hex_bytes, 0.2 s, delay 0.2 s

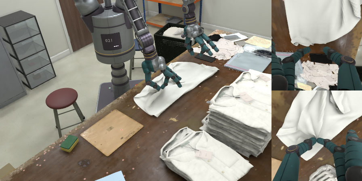R 63 999 1365, 20 98 -1, 98 -20 4, 0, tips 0 -15 230, 37 135 229, 0 12 232, -37 124 232. L 375 987 1751, 17 97 -20, -63 26 73, 53, tips 0 42 232, 37 -164 207, 0 -39 235, -37 -164 207. Camera 1851, -6 60 80, 99 10 0

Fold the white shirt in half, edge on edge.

7EC7FA800800800801FFF8008008008008008008008008008008008008017FF800800800801BC8800800800800800800800800800800800800
